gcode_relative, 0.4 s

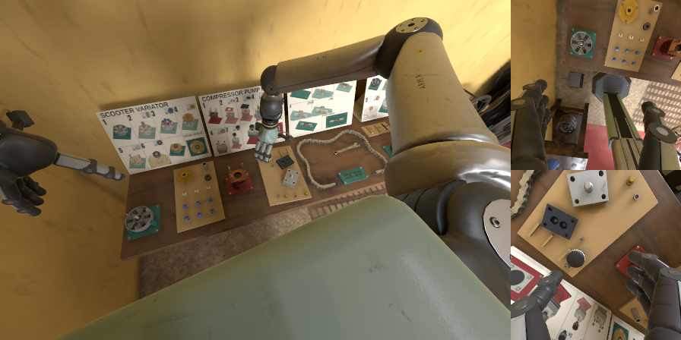R 539 -261 161, -1 1 -100, -65 76 1, 91, tips 0 -57 145, 23 52 146, 0 51 146, -23 51 146. L 415 250 421, 0 0 -100, 0 -100 0, 126, tips 0 76 145, 23 -74 147, 0 -74 147, -23 -74 147. Base. Head -23 57. Camera 120 -27 740, 50 -21 -84, -39 -92 0

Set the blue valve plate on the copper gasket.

T1 G91 G1 X0.7 Y-78.4 Z-42.6 A-0.2 B0.3 C-19.7 S85.9
T1 M100 (thumb) 0.0 0.6 0.4
T1 M100 (index) 0.0 -0.3 0.0
T1 M100 (middle) 0.0 -0.6 0.0
T1 M100 (ring) 0.0 -0.3 0.0
T2 G91 G1 X-0.2 Y-0.9 Z0.2
